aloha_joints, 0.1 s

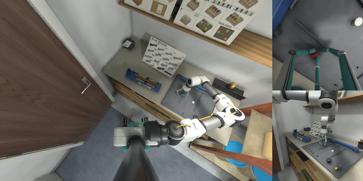R joints 68 82 -91 89 -93 66 32, 422 -505 16, 0 0 -100, -92 40 0, 19, tips 0 -16 199, 14 8 200, -14 8 199. Torso joints 400. Base. Camera 43 -13 1100, 36 0 -93, -3 -100 -1
[1.188, 1.427, -1.590, 1.555, -1.632, 1.159, 0.558, 0.11, 0.000, -0.016, 0.199, 0.014, 0.008, 0.200, -0.014, 0.008, 0.199, 0.400, 0.000, 0.000, 0.000]

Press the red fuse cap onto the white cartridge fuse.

[1.187, 1.426, -1.590, 1.554, -1.631, 1.156, 0.557, 0.01, 0.000, -0.011, 0.198, 0.012, 0.007, 0.198, -0.009, 0.004, 0.198, 0.400, 0.000, 0.000, 0.000]
